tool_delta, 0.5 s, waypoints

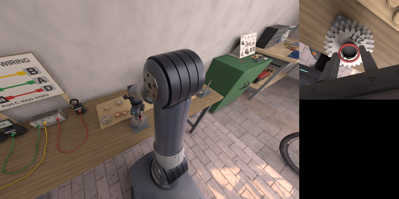R -76 565 389, 0 100 0, 23 0 97, 42. Base. Camera 688, 0 72 69, 100 0 0

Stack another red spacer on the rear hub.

R501498506495500500494 B500500500
